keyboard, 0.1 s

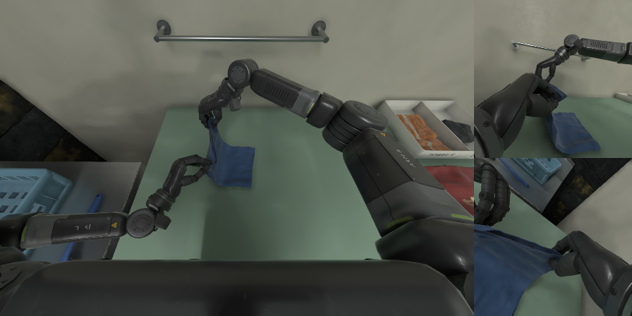R -91 428 423, -3 100 1, -100 -3 4, 0, tips 15 46 121, 20 58 125, 4 55 125, -13 51 122, -28 53 109. L -96 438 254, 78 41 48, 16 61 -78, 0, tips 16 -47 122, 21 -59 126, 4 -53 124, -13 -51 121, -27 -53 110. Base. Head 0 54. Camera 572, 0 84 55, 100 0 0

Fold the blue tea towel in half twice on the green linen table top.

R> d8 r6 L> d8 r6 l1
